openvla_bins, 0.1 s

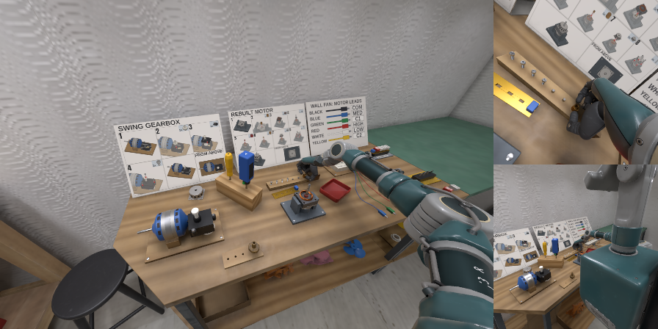R 269 58 774, -10 81 57, -47 -55 69, 10, tips 18 29 106, 17 65 108, 6 43 74, -10 40 66, -22 39 60. Base. Head -9 36. Camera 1362, 0 -81 -59

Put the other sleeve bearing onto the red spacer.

128 130 129 128 128 128 27 128 128 128 128 128 128 128 128 128 128 128 128 128 128 128 128 128 128 128 128
